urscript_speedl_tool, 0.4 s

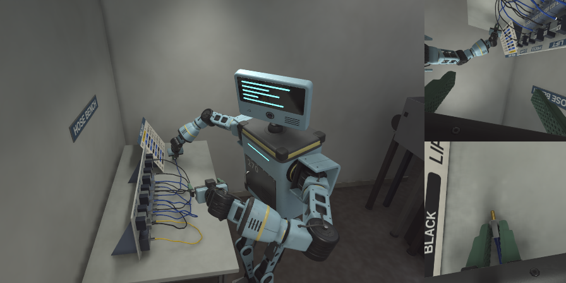R -282 1068 1657, -18 87 46, 94 1 35, 14. L -25 634 795, -28 33 90, -96 0 -29, 110. Base. Camera 1085, 0 49 87, 100 -1 0

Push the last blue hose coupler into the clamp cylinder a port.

speedl(in_tool([-0.003, 0.006, -0.006, 0.00, 0.00, 0.00]), a=5) # right
rq_move(254) # right
speedl(in_tool([0.000, 0.000, 0.000, 0.00, 0.00, 0.00]), a=5) # left
rq_move(1) # left
set_base([0.000, 0.000, 0.000])
